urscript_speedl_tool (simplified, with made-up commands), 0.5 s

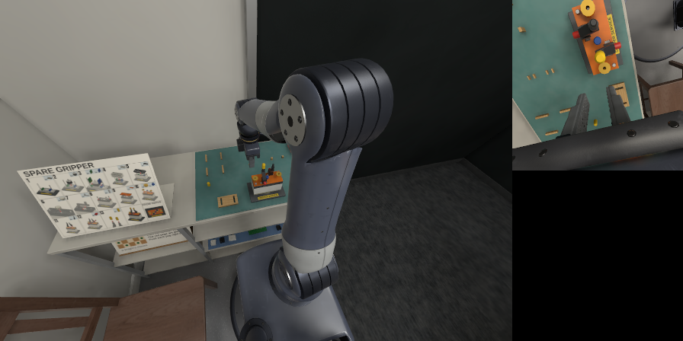R -16 510 449, 1 100 1, 23 1 -97, 28. Base. Head -13 52. Camera 732, 1 79 62, 100 -1 0

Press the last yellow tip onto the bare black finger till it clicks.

speedl(in_tool([-0.235, -0.085, 0.122, 0.00, -0.01, 0.00]), a=5)
rq_move(190)
set_base([0.000, 0.000, 0.000])
set_head([0.00, 0.00])
